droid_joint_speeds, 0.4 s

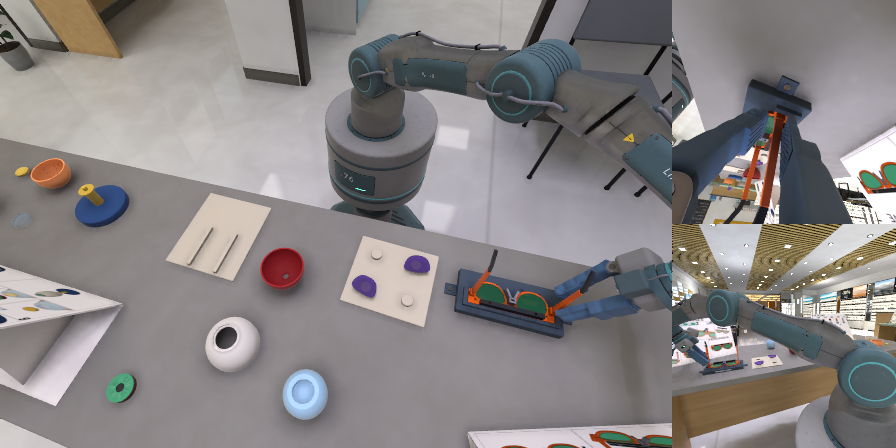R joints -67 62 40 -26 99 134, 388 578 52, 27 -48 -83, 90 43 4, 21. Torso joints 107. Base. Camera 761 366 644, -45 -33 -83, -54 84 -5

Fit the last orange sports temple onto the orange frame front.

[0.01, 0.02, -0.04, 0.00, 0.02, -0.01, 0.76, 0.000, 0.000, 0.000, 0.000]
